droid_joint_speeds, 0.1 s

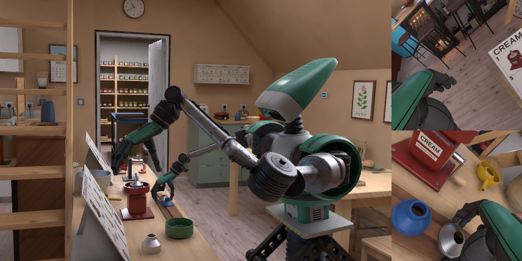R joints 98 104 -114 84 114 -33 -36, 377 -638 27, 1 -2 -100, 100 -1 1, 61, tips 15 9 124, 24 85 126, 7 84 126, -10 40 66, -21 39 60. L joints 98 31 -57 85 58 -97 42, 604 135 362, 0 0 -100, -100 0 0, 96, tips 15 12 123, 21 -106 124, 4 -106 125, -13 -107 122, -28 -104 102. Torso joints 244. Base. Camera 731 1149 598, -27 -95 -12, -96 27 2

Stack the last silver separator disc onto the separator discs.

[0.00, 0.00, 0.00, 0.00, 0.00, 0.00, 0.00, 0.44, 0.000, 0.000, 0.000, 0.000, 0.000, 0.000, 0.000, 0.000, 0.000, 0.000, 0.000, 0.000, 0.000, 0.000, 0.000, 0.00, 0.00, 0.00, 0.00, 0.00, 0.00, 0.00, 0.00, 0.000, 0.000, 0.000, 0.000, 0.000, 0.000, 0.000, 0.000, 0.000, 0.000, 0.000, 0.000, 0.000, 0.000, 0.000, 0.000, 0.000, 0.000, 0.00]
